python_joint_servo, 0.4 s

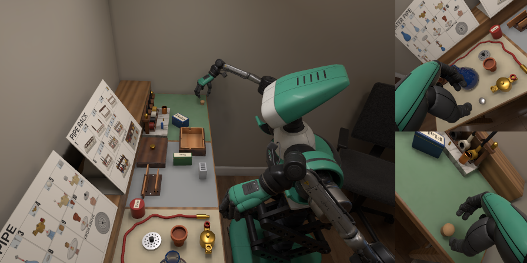R joints 116 104 -91 68 -64 75 122, 396 -679 67, 2 0 -100, 94 33 2, 43, tips 15 18 124, 23 76 125, 7 76 125, -10 41 66, -21 39 60. L joints 110 101 -45 128 102 -96 30, 373 360 262, 0 0 -100, -100 -1 0, 31, tips 15 -24 124, 23 -70 125, 6 -70 125, -10 -41 66, -21 -39 59. Torso joints 129. Base. Camera 533 805 867, -6 -80 -59, -100 4 5
right.servo_j([2.026, 1.808, -1.590, 1.186, -1.114, 1.307, 2.134])
right.gripper.move(0.043)
right.move_thumb(0.015, 0.018, 0.124)
right.move_index(0.023, 0.076, 0.125)
right.move_middle(0.007, 0.076, 0.125)
right.move_ring(-0.010, 0.041, 0.066)
right.move_little(-0.021, 0.039, 0.060)
left.servo_j([1.918, 1.765, -0.793, 2.234, 1.777, -1.668, 0.527])
left.gripper.move(0.031)
left.move_thumb(0.015, -0.024, 0.124)
left.move_index(0.023, -0.070, 0.125)
left.move_middle(0.006, -0.070, 0.125)
left.move_ring(-0.010, -0.041, 0.066)
left.move_little(-0.021, -0.039, 0.059)
torso.move(0.129)
base.move(0.000, 0.000, 0.000)

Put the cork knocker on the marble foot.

right.servo_j([1.986, 1.811, -1.679, 1.187, -1.043, 1.203, 2.082])
right.move_middle(0.006, 0.077, 0.125)
right.move_ring(-0.010, 0.041, 0.065)
left.move_index(0.023, -0.069, 0.125)
left.move_little(-0.021, -0.039, 0.060)
